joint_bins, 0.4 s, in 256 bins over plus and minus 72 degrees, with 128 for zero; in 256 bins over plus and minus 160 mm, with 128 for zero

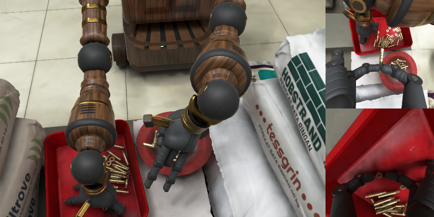R joints 58 1 36 1 -94 117, 733 -252 128, 0 0 -100, -47 -88 0, 22, tips 0 -21 129, 23 102 129, 0 19 130, -23 102 129. L joints 76 -19 30 26 -104 21, 692 -95 342, -15 -47 -87, -99 11 11, 0, tips 0 11 128, 23 -88 141, 0 -6 129, -23 -88 141. Torso joints 21. Camera 1101 -125 992, -63 6 -77, 11 99 -1

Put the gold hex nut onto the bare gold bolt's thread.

128 128 128 128 128 128 22 128 133 128 128 128 128 128 123 128 128 128 128 127 128 130 127 127 128 0 128 128 128 128 128 128 128 128 128 128 128 128 128
